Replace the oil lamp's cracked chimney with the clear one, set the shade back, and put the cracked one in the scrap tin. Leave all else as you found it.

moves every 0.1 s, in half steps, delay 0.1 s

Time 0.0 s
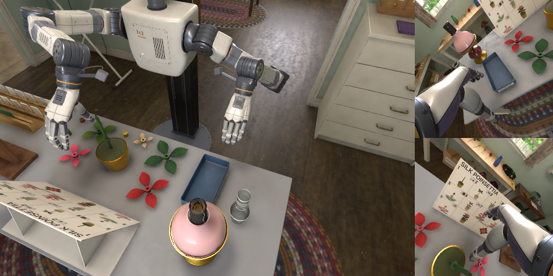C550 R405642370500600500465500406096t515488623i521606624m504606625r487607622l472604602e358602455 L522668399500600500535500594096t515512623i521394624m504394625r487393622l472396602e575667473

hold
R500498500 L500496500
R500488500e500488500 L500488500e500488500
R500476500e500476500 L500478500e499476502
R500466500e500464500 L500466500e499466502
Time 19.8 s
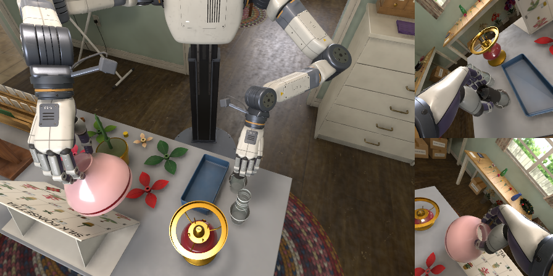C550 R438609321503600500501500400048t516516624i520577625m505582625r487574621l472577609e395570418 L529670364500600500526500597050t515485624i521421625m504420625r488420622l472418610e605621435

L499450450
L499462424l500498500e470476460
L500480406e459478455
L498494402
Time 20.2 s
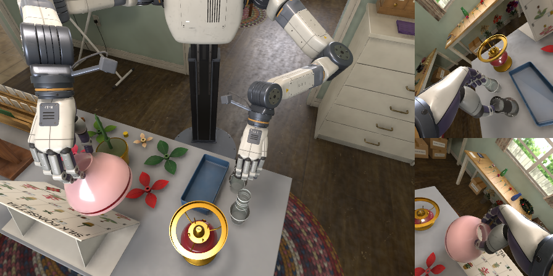C550 R438609322503600500501500400048t516516624i520577625m505582625r487574621l472577609e395570418 L529660354500600500526500597064t515493624i521414625m504414625r488413622l473412610e602616429

L499504418
Rt498518497i500493499m500491498 L500508442
L500508468l499498499
hold
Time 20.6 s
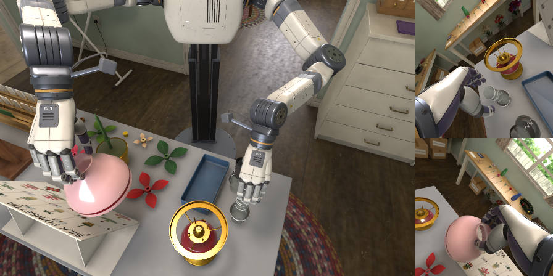C550 R438609321503600500501500400048t515516624i520577625m505582625r487575621l472577609e395570418 L529660336500600501526499597065t515493624i521414625m504414625r488413622l473412610e592614421

L502502498
Ll499496499
hold
hold
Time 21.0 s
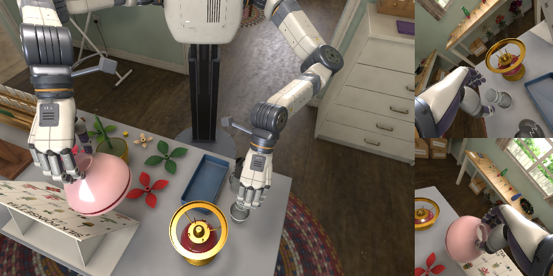C550 R438609322503600500501500400048t514516624i521577625m505582625r487575621l472577609e395570418 L529661335500600500526500597065t515493624i521414625m504414625r488413622l473413610e591614420

L500508502t500496501i500501500m500501500r500505500l500505500
L500518502t500489500i500505500m500503500
L502532502t500496500i500501500m500501500
L502540502t500490499i500506500m500503500
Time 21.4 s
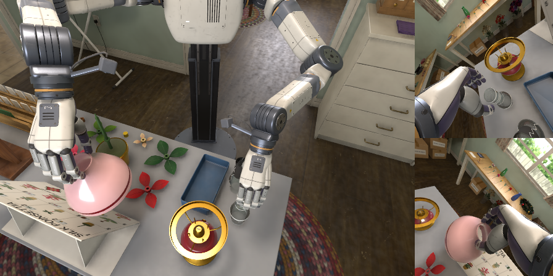C550 R438609322503600500501500400048t514516624i521577625m505582625r487575621l472577609e395570418 L529663335500600500526500597059t515489625i521415625m504415625r488417622l472415610e591615421

L500540502t500502500i500502500m500503500
L500532500t500495500i500504500m500502500r500504500l500504500
Rt501518497 L500520500i500504500m500504500r500505500l500505500
L500510502t500490500i500512500m500512500r500512500l500512500
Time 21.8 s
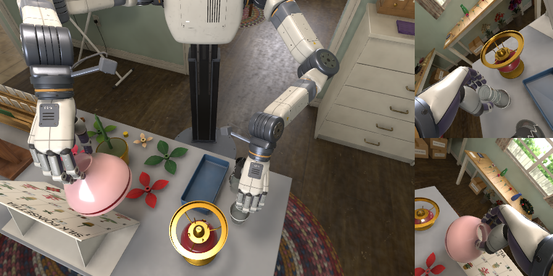C550 R438609321503600500501500400048t514516624i521577625m505582625r487575621l472577609e395570418 L529671335500600500526500597051t515485624i521419625m504418625r488419622l472417609e590619422

Li500511500m500512500r500511500l500510500
Lt500497500i500505500m500507500r500505500l500505500
L500500500t500501500m500501500r500504500l500504500
Lt501491498i500506499m500502499r500503500l500504500
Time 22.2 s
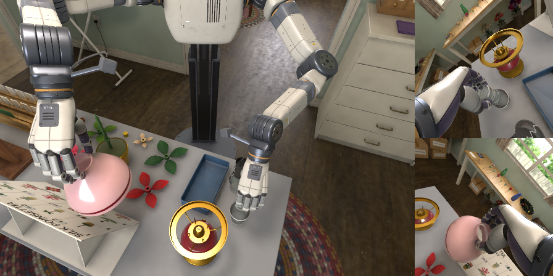C550 R438609322503600500501500400048t515516624i521577625m505582625r488575621l472577609e395570418 L529672335500600500526500597036t515479625i521428626m504428626r488430622l472428609e589619422

L500498500t501482496i500510498m500504499
L500492500t502477494i499513497m500506498
L500478500
L500452500t502478494i499515496m501508498r500502500l500502500e510476493
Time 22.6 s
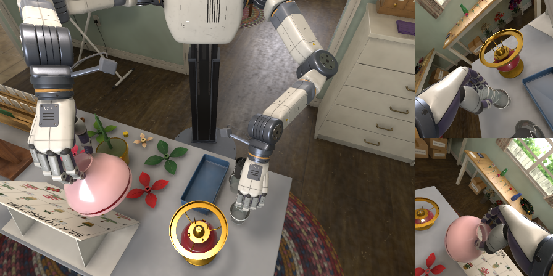C550 R438609321503600500501500400048t515516624i521577625m505582625r488575621l472577609e395570418 L529671335500600500526500597033t515476624i521429626m503428626r488433622l472432609e589619422

L498428500e511466489
L496406498e507460486
L492396495e499456482
L487392491e491452477
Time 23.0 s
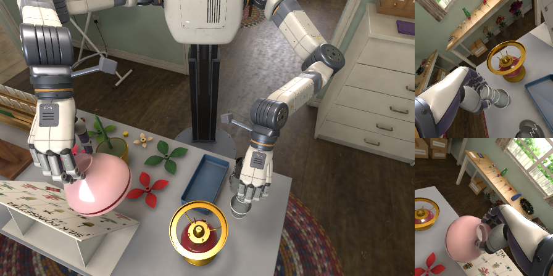C550 R438609321503600500501500400048t515516624i521577625m505582625r488575621l472577609e395570418 L528655334500600500526500597033t515476624i521429626m504428626r488435622l472434609e591613420

L479394487e480450473
L469396478e466446468
L458402473
L446416464
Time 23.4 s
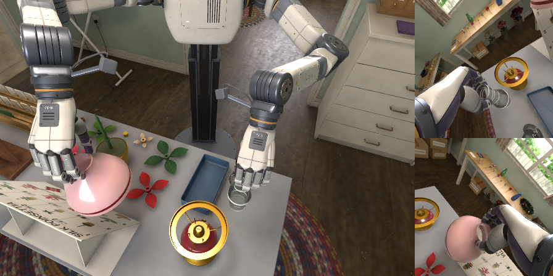C550 R438609321503600500501500400048t515516624i521577625m505582625r488575621l472577609e395570418 L523632331500600500526500597033t515476624i521429626m504428626r488435622l472434609e587602414

L435436454
L425464447
L419490445
L423522447
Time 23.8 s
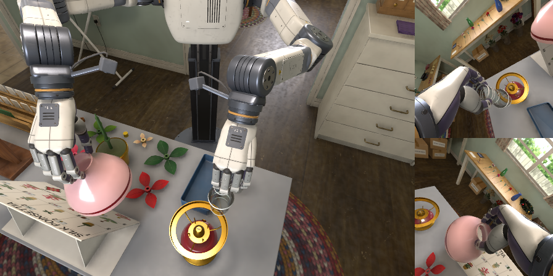C550 R438609321503600500501500400048t515516624i521577625m505582625r488575621l472577609e395570418 L508621320500600501526499597033t515476624i521429626m504428626r488435622l472434609e569592407

L437542456
L462548471
L481540485
L494526494
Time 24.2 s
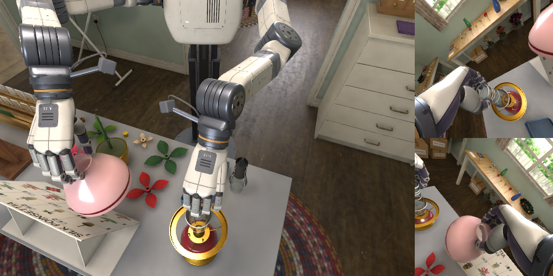C550 R437609321503600500501500400048t515516624i521577625m505582625r488575621l472577609e395570418 L496629312500600501526499597033t515476624i521429626m504428626r488435622l472434609e548590405

L500510500
hold
hold
L500500500
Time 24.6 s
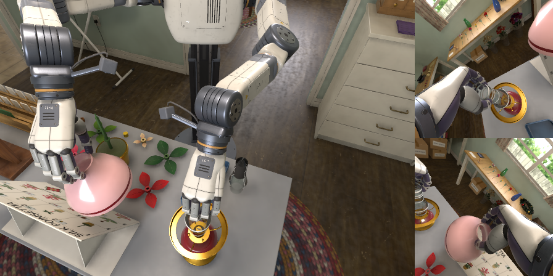C550 R438609321503600500501500400048t515516624i521577625m505582625r488575621l472577609e395570418 L496631312500600500526500597033t515476624i521429626m504428626r488435622l472434609e546592405

hold
hold
hold
L500502502498500498500
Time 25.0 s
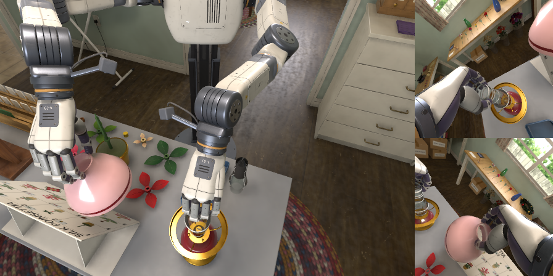C550 R438609321503600500501500400048t515516624i521577625m505582625r488575621l472577609e395570418 L496632312500600500526500597033t515476624i521429626m504428626r488435622l472434609e546592405

L500508502
L500510500
L500508500
L500510502500500498500
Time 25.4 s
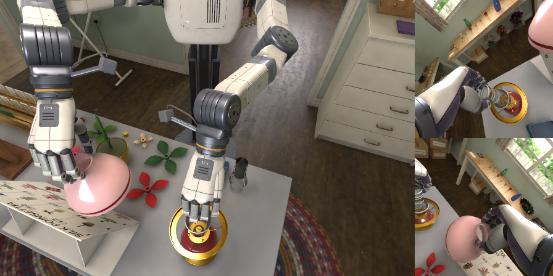C550 R438609321503600500501500400048t515516624i521577625m505582625r488575621l472577609e395570418 L496634312501600500526500597033t515476624i521429626m504428626r488435622l472434609e546593405

L500510502
L500510502
L500510502
L500510502
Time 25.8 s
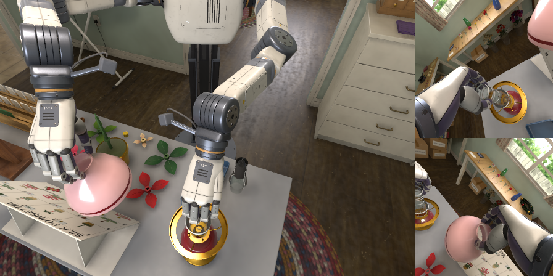C550 R438609321503600500501500400048t515516624i521577625m505582625r488575621l472577609e395570418 L496636312502600500526500597033t515476624i521429626m504428626r488435622l472434609e546594405

L500510500
L500510500
L500510502
L500510502
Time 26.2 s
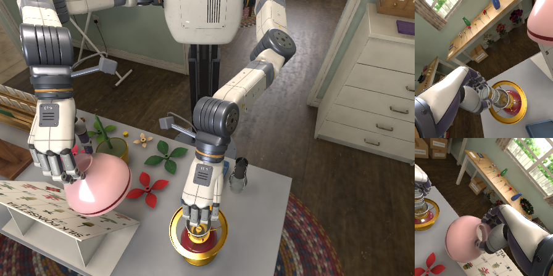C550 R438609321503600500501500400048t515516624i521577625m505582625r488575621l472577609e395570418 L496639312502600500526500597033t515476624i521429626m504428626r488435622l472434609e545595406

L502510500
L502508500
L500508502
Ri500494500m499491498
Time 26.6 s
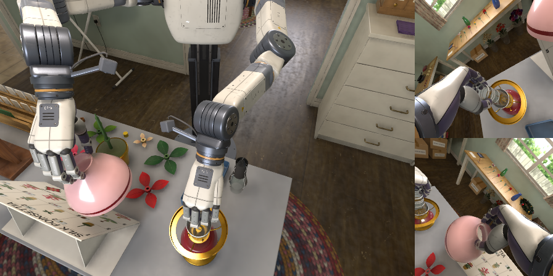C550 R438609321503600500501500400048t515516624i521577625m505582625r488575621l472577609e395570418 L496641312502600500526500597033t515476624i521429626m504428626r488435622l472434609e545596406

L500498500
L500498500
hold
hold
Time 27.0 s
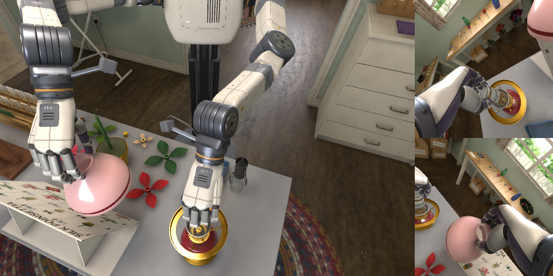C550 R438609321503600500501500400048t515516624i521577626m503582625r488575621l472577609e395570418 L496641312502600500526500597033t515476624i521429625m504428626r488435622l472434609e545596406

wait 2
Rt499517497r501498500 Lt502482496i500511498m500506498
Rt499516497i500495499 Lt501493499i500504499m500502499
Rt499515498m500492498 Lt500501500i500499500m500499500r500499500l500499500
Ri500496499 Lt500503500i499497500m500497500r500497500l500497500
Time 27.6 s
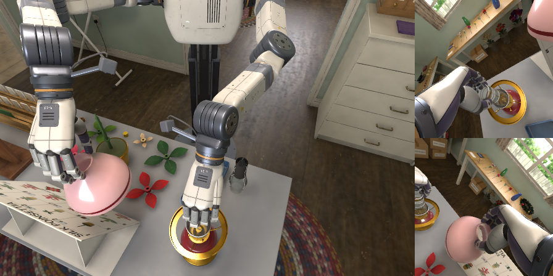C550 R438609321503600500501500400048t515516624i521577626m503582625r488575621l472577609e395570418 L496641312502600500526500597033t515477624i522429626m504428626r488435622l472434609e545596406

Lt500505500i500495500m500495500r500494500l500494500
Rt499516497i500495499 Lt500508500i500493500m500493500r500490500l500487500
Rt499517497m501491498 Lt500506500i500496500m500496500r500490500
Lt500503500r500492500l501492500
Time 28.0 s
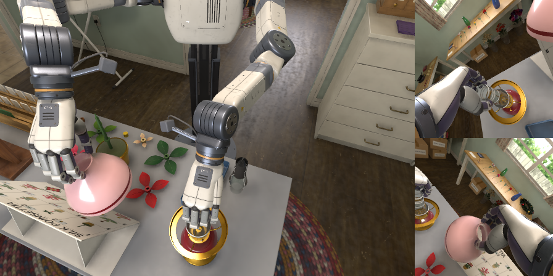C550 R438609321503600500501500400048t515516625i521577625m503582625r488575621l472577609e395570418 L496641312502600500526500597044t515482624i521423626m504423626r488429622l472427610e545596406

hold
R502498500m500491498 L500490502m500501500
R506498500 L500478502t500504500i500496500m500497500r500495500l500496500
R518496499500498502500 L502458502500500504500t500511500i500489500m500489500r500488500l500489499
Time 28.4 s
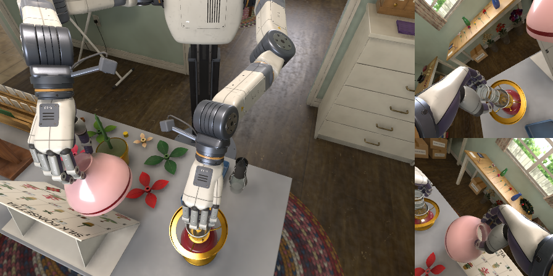C550 R438609321503600500501500400048t515516624i521577625m504582625r488575621l472577609e395570418 L496640312502600500526500597049t515485624i521422626m504421626r488421622l473419610e545596406

R532496498500496502500 L508442505501500508500
R555496493498494504500 L521442513505500518500
R575496491498494504500 L536454526508500527500
R589494490498492506500 L556478538510500533500
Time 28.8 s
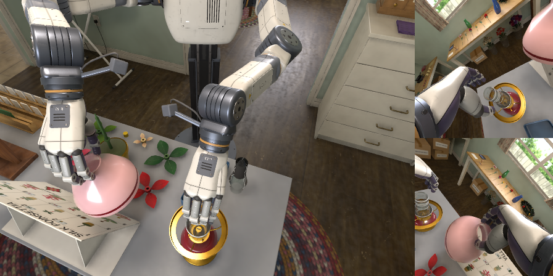C550 R444609321502600499503499400048t515516624i521577625m504582625r488575621l472577609e399569416 L497629313495600501526500597070t515495624i521411626m504411626r488410622l472408608e551593405

R595494488498492506500 L567502546510500537500
R595494488498492506500 L569522551510500539500
R593494490498490506500 L565534552512500539500e599564544
R589494490498490506500 L561542550512500539500
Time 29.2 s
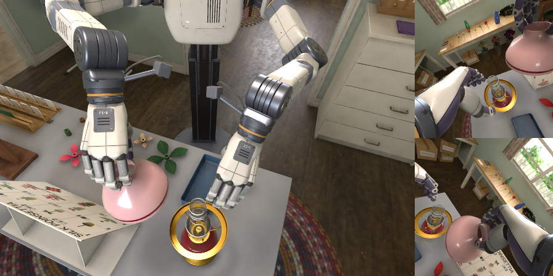C550 R464608318498600498509498400048t515516624i521577625m504582625r488575622l472577609e413568410 L509628322470595507525501597071t515496624i521411626m504410626r488410622l473408608e573604410

R591494490498492506500 L561546548512500539500
R591496490498492506500 L559552548512500539500
R589496490498492506500 L557552546510500539500
R579498491498492504500 L555556546510500537500
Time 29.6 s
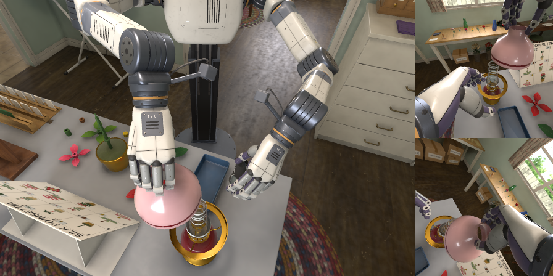C550 R483608315494600496516497401048t515516624i521577625m504582625r488575622l472577609e431568406 L521637333445582514525500597071t515496624i521411626m504410626r488410622l473408608e590618422

R567498492496494504500 L553558545510500537500
R545498493498496502500 L549560545510500539500
R528498496498496502500 L547564543510500539500
R514498499 L543566543510502537500
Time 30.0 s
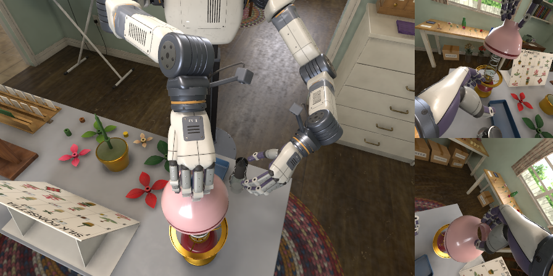C550 R498608313491600495521497402048t515516624i521577625m504582625r488575622l472577609e447569406 L532649343424562519525500597071t515496624i521411626m504410626r488410622l473408608e597631435

R504498500 L539566543510502537500
L535572542510500537500
L532574540510500537500
L522576535510500537500
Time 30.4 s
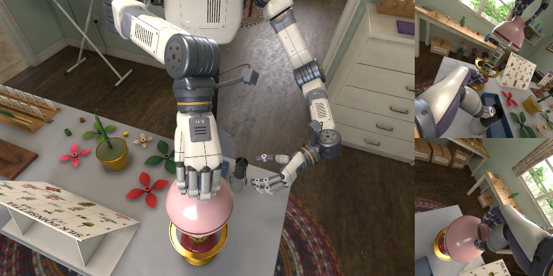C550 R499608313491599494522496403048t515516624i521577625m504582625r488575622l472577609e449569406 L541663352410537523525500597071t515496624i521411626m504410626r488410622l473408608e596642446

L514578531510500537500
L504568524508502531500
L497550516507502522500
L495526508503500512500
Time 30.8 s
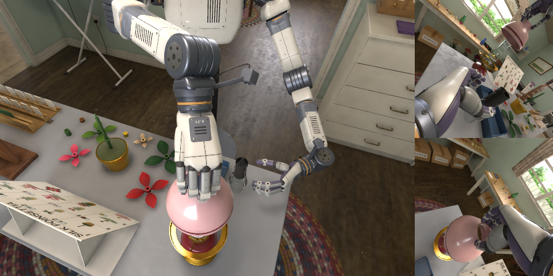C550 R499608313491599494522496403048t515516624i521577625m504582625r488575622l472577609e449569406 L544678359404511525525500597071t515496624i521411626m504410626r488410622l473408608e587648446

L498512506
hold
hold
hold
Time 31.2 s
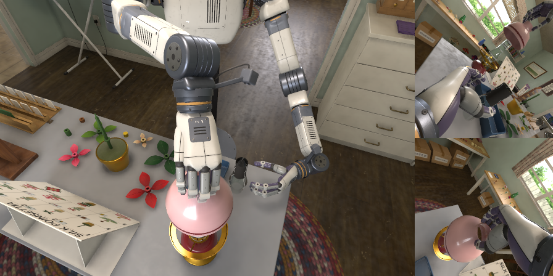C550 R499608313491599494522496403048t515516624i521577625m504582625r488575622l472577609e449569406 L543681360403505525525501597071t515496624i521411626m504410626r488410622l473408608e584648444

hold
R500506500500498502500 L492498501
R500518500500496504500 L484498505t500495500i500504500m500505500r500504500l500507501
R500538502500492506500 L469500510
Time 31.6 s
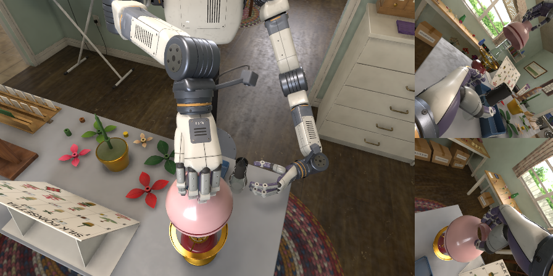C550 R499609312490599494523496403048t515516624i521577625m504582625r488575622l472577609e449569406 L542681360403505525525500597071t515496624i521411626m504410626r488410622l473408608e584649445

R500556500500490506500 L459500511t500495500i500504500m500505500r500504500e501514522
R500572500500494504500 L457498511t500496500i500504500m500504500r500505500e499514520
R500578500500496502500 L463500510t500493500m500502499
R502576500 L474500506t500498500
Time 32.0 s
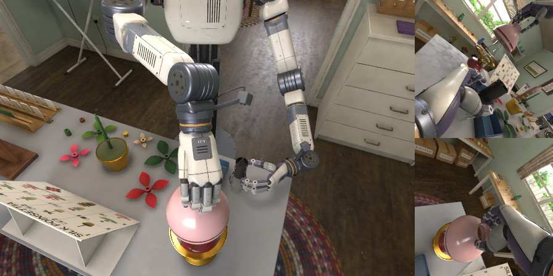C550 R499622312487599493528497404048t515516624i521577625m504582625r488575622l472577609e448575405 L534681363403506525525500597058t515490624i521416626m504417626r488416622l473415609e583652449

R502568500 L486498505t500492500i500504500m500503500r500506500l500506500
R502562502 Lt500497500i500504500m500505500r500505500l500505500
R500558502 Lt500489500i500512500m500512500r500512500l500512500
R500550500 L500500500t500490500i500512500m500512500r500512500l500512500
